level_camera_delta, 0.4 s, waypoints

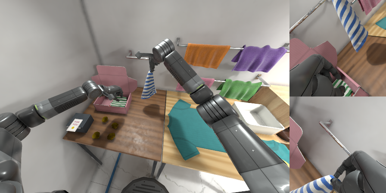R 42 309 578, -3 97 25, -14 -25 96, 0, tips 16 40 122, 16 55 123, 7 45 63, -10 43 56, -22 42 51. L -173 484 500, 11 98 17, -51 21 -83, 7, tips 15 -31 124, 15 -63 126, 6 -44 74, -10 -40 66, -21 -40 59. Base. Head 8 42. Camera 1436, 0 68 73, 100 0 0

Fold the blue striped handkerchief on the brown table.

R500501500499500500500t500502499i500498499m500500500r500500500l500499501 L499501500500499500501t500501501i500500500m500500500r500500500l501500499 B501501500
